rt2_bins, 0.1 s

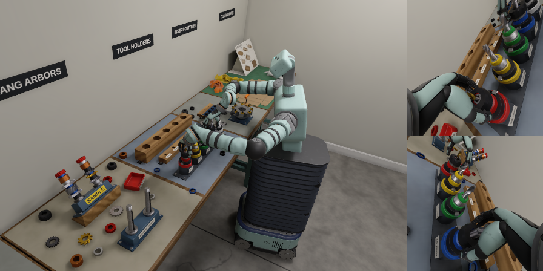R 471 79 130, -1 -1 -100, 88 47 -1, 54, tips 10 6 104, 20 72 105, 6 73 105. L 551 371 128, -1 1 -100, -75 67 2, 53, tips 15 -7 105, 20 -73 105, 5 -72 106. Base. Camera 254 1501 1002, 15 -82 -55, -97 -22 6

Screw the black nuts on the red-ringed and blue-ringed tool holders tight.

0 128 128 128 127 128 168 85 128 128 128 128 128 128 128 128 128 128 128 128 128 128 169 83 128 128 128 128 129 128 128 128 128 128 128 128
